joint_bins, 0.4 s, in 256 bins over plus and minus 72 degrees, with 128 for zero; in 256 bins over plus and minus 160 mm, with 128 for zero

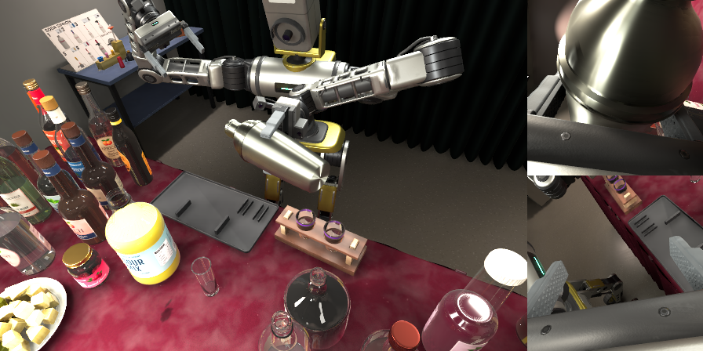R joints 98 80 -34 111 -40 92 6, 282 -247 364, 32 75 -58, 83 -52 -20, 110. L joints 132 30 -114 127 -154 81 23, 506 71 292, 100 -7 -1, -1 -4 -100, 85. Torso joints 407. Base. Camera 965 271 694, -66 -31 -68, -35 93 -9

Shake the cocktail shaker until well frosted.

128 129 128 128 128 128 127 255 128 127 128 128 128 128 128 174 128 128 128 128
